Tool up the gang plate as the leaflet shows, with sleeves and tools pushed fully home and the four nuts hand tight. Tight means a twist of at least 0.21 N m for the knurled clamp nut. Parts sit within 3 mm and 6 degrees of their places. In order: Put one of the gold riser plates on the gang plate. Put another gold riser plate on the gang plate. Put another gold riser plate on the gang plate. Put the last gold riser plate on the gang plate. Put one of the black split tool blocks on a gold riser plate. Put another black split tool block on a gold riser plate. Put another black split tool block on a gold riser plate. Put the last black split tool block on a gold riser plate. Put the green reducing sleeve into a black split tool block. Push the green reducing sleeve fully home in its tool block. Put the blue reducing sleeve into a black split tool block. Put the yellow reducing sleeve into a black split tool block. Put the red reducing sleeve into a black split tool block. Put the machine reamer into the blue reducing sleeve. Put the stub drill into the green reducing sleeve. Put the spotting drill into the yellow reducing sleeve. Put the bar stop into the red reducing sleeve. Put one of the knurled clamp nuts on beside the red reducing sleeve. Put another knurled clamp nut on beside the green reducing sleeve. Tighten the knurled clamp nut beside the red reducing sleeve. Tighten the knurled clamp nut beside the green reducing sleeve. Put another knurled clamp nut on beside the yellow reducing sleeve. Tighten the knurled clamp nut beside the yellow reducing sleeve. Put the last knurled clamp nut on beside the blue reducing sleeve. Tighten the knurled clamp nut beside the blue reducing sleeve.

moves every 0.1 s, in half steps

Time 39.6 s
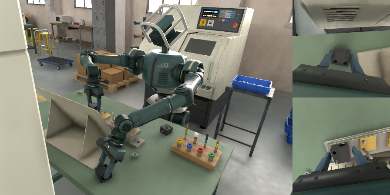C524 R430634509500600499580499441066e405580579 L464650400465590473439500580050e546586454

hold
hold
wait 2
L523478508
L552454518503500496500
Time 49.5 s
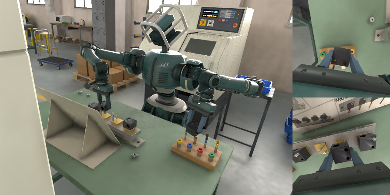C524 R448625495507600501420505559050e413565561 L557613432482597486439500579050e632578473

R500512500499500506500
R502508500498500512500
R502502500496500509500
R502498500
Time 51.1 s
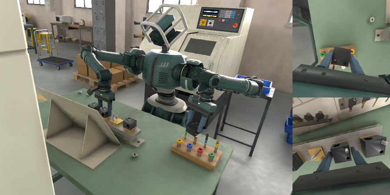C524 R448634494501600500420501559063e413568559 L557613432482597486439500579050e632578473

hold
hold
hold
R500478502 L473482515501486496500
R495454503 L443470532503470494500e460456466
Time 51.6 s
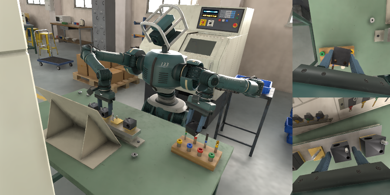C524 R449632494501600500420501559066e413567559 L555612433483598486435500576050e630577471

R479444514 L414470549503452493500e432434453
R462446528 L397480560502436490500e402422445
R437450543 L386488564500428490500e378418447
R416456559502500500500 L384494564498426491500e361422458
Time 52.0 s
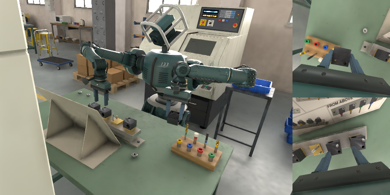C524 R440620500501600499419501559066e411563569 L533608445496598482409504541050e610561460

R408464568 L386498564495426493500e348430474
R406470568 L386502564491426494500e339438490
R406478568 L386504564487428493500e336448508
R408484566 L384506564485428495500e332462526
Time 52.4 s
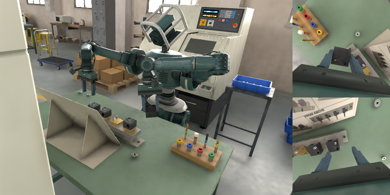C524 R420614515501600500419501559066e407565588 L508609459512597479401510487050e574547457

R425494555 L385508562482428497500e336478540
R446502539 L387512560480430496500e341492556
R472504521 L387518560478430498500e346506571
R491502506 L394522557476434500500
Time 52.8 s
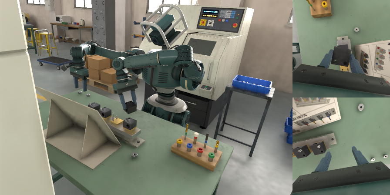C524 R408614525501600500419501559066e406567598 L483612473528593476423507437050e539545469

R500500500500500502500 L414526547480450500500
L441528532486470499500
L471516515494484501500
L491502502498494502500
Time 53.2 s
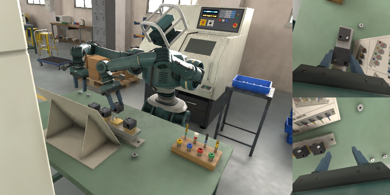C524 R407614525500600500419501559066e406567598 L469618481535590475442500418050e521551481

hold
hold
hold
hold
L500496498
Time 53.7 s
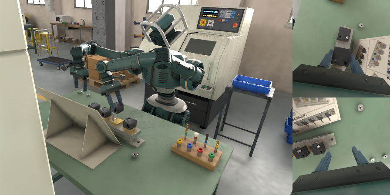C524 R408614525500600500419501559066e406567598 L469618481535590475443499418050e521551481

hold
hold
L500498500
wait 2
L498500502501502492500
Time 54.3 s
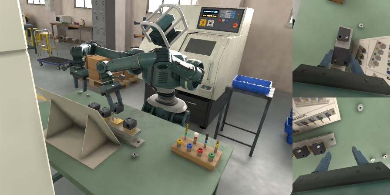C524 R408614525500600500419501559066e406567598 L469618480536590475442500418050e521551480

L498506502502502488500
L497510504501500492500
L500512502
L500512500
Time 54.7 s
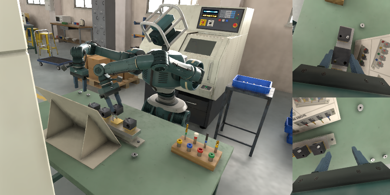C524 R408614525500600500419501559066e406567598 L469621481540588476442504418050e518554482

L496512499
L496514501
L498514500
L500514500499500506500
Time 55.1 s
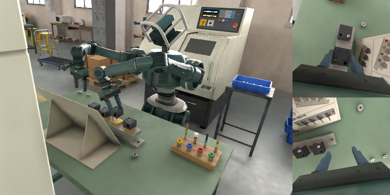C524 R408614525500600500419501559066e406567598 L469625481540588476442504418050e518556482

L502510500498500512500
L502504500498500510500
hold
hold
hold
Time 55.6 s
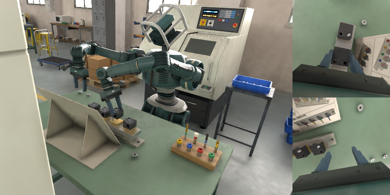C524 R408614525500600500419501559066e406567598 L469626481535590475442500418050e520555480

hold
hold
L502498502
hold
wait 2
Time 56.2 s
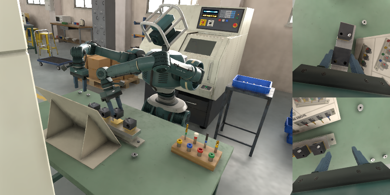C524 R408614525500600500419501559066e406567598 L469626481535590475442500418050e520555480

L500512500
L500526500
L500528502
L500522502
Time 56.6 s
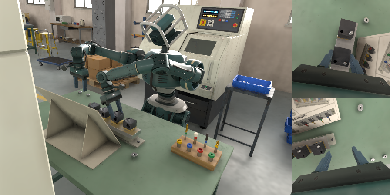C524 R408614525500600500419501559066e406567598 L469632481535590475442500418050e519557479

L500512502
L500506500
hold
L500504500500500500516
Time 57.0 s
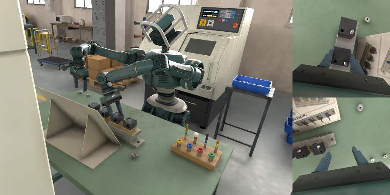C524 R408614525500600500419501559066e406567598 L469633481535590475442500418050e518559479

hold
hold
hold
hold
hold
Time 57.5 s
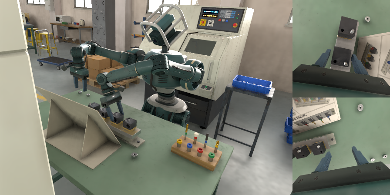C524 R408614525500600500419501559066e406567598 L469633481535590475442500418066e518559479

L500472500
L505448497502504500474
L529444485514520503500
L556454472528540503500
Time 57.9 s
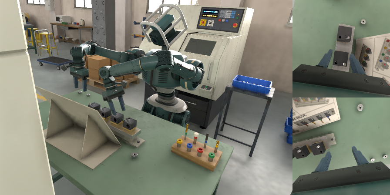C524 R407614525501600500419501559066e406567598 L473624479531592477434504425050e524553476

L581468456542566506500
L601480450551586512500
L608488447550594517500
L610494447545596523500
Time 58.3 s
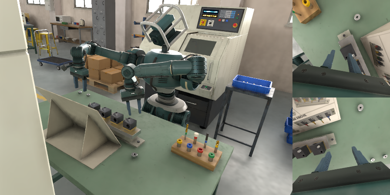C524 R408614525501600500419501559066e406567598 L495619467512599497402511485040e556553457

L603498448538594527500
L599502449533592531500
L597504449526588533500
L592506452520584536500
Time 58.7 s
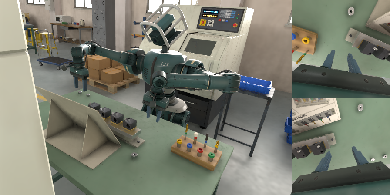C524 R408614525501600500419501559066e406567598 L517620456492598518416484551040e592566452

L590506454515580541500
L588506455512576543500
L586508455510574547500
L586508453505574550500
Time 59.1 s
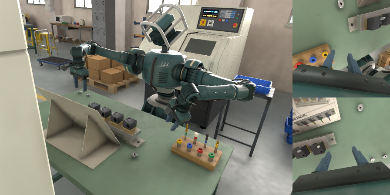C524 R408614525501600500419501559066e406567598 L534621447477591533459460582040e615578459

L586508453500572553500
L586510455498568557500
L586512455495564560500
L586514453493562562500
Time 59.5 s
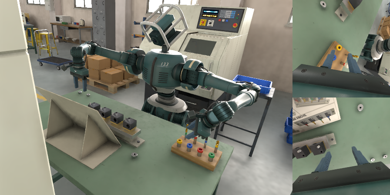C524 R408614525500600500419501559066e406567598 L556623436460577550531460586040e625583466

L586518453488560565500
L588520453485558570500
L579524458484548562500
L564528465488534544500
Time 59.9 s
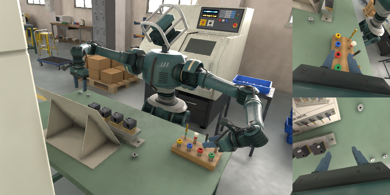C524 R408614525500600500419501559066e406567598 L575628426448560561573494568040e624586465

L541524479493520525500e477506483
L516512491496508509500
L500502498
hold
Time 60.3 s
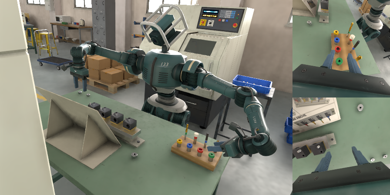C524 R408614525500600500419501559066e406567598 L578630425447557563577501564040e621587463

hold
hold
hold
L498500498
hold
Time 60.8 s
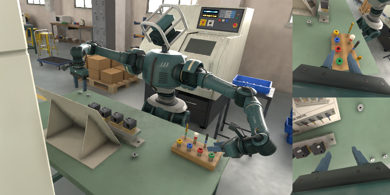C524 R408614525500600500419501559066e406567598 L578631424447558563577501564040e621587463

hold
hold
L502520500
L502538500
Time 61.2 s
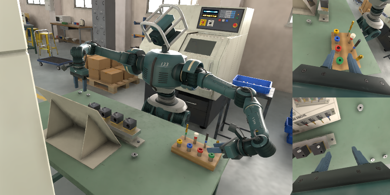C524 R408614525500600500419501559066e406567598 L578633424447558563577501564040e620587462

L502544500
L502538500
L502522500500502500500
L502508500
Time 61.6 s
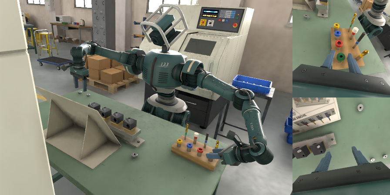C524 R408614525500600500419501559066e406567598 L579640424448557563577501563040e619590461

L500502500500500500500
L500500500500500500473
hold
hold
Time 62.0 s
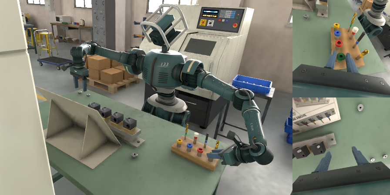C524 R408614525500600500419501559066e406567598 L579640424448557563577501563029e619590461

hold
hold
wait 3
L500474500
L496446501
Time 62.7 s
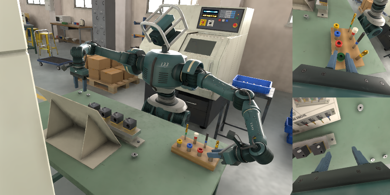C524 R408614525500600500419500559066e406567598 L579638424448557563577501563024e619589462

L484428511494502499500
L465424522486506497500
L448432541478512498500
L432442560472516499500
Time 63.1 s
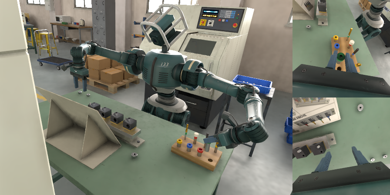C524 R408614525500600500419501559066e406567598 L571623429452565559581506559024e626585466

L421456575468516498500
L415470582464518497500
L411480585464520497500
L408488587465522500500
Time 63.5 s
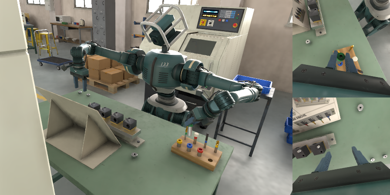C524 R408614525500600500419501559066e406567598 L556616444461579547587516546024e630583470

L408496587465522500500e477486483
L407500584463524501500
L405502582461524501500
L403506582461524501500
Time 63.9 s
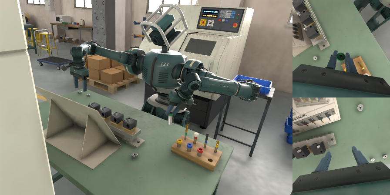C524 R408614525500600500419500559066e406567598 L533615465469591526594526521024e622580464

L401510581461526501500e399468440
L402514579461528501500
L400516577459528500500
L398520577460528499500
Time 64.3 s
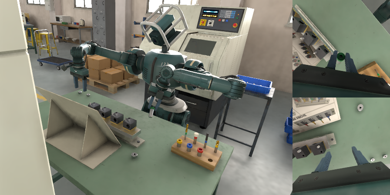C524 R408614525500600500419500559066e406567598 L511618482472596503596529494024e595572451

L397524574458530498500e309452489
L397526570456530498500
L396528568454530497500
L394532564454528497500
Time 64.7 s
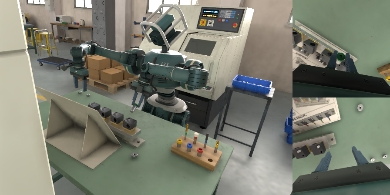C524 R408614525500600500419500559066e406567598 L488623498472593477591519465024e553563454

L393540559454528497500
L399546552456528498500
L418546537466522498500
L443542520478512498500
